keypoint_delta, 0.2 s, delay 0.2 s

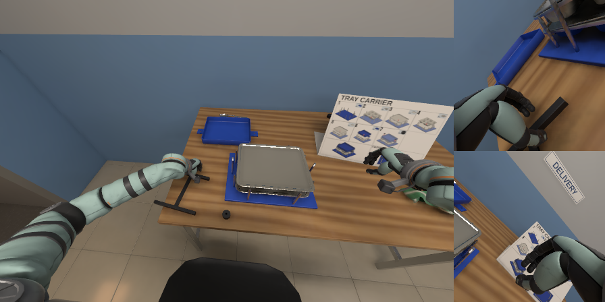R 416 366 264, 9 94 33, 24 -34 91, 13, tips 13 26 104, 18 52 106, 3 52 105. L -140 576 381, 0 100 0, -27 0 -96, 34, tips 13 -16 105, 18 -62 106, 4 -63 105. Base. Head 5 42. Camera 606, -1 74 67, 100 1 0

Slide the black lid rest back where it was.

R500500500501498504499501496t500500500i499501500m500500500 L500516500501500505499500496t500499500i500501500m500502500 B500500500
